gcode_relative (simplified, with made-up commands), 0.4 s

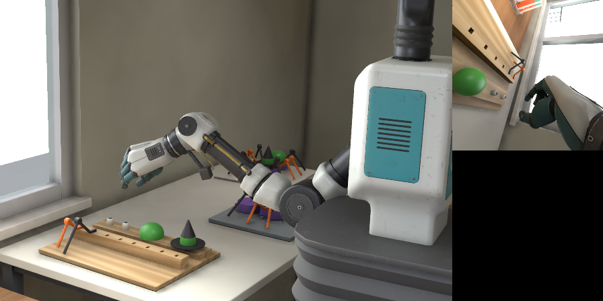R 665 -155 139, 64 -31 -71, 44 90 0, 12, tips 15 28 124, 15 66 125, 7 43 74, -10 40 66, -22 39 60. Base. Camera -299 1294 663, 43 -87 -24, -89 -45 3

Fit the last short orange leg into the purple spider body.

G91 G1 X15.6 Y25.3 Z5.6 A0.0 B0.0 C3.8 S12.0
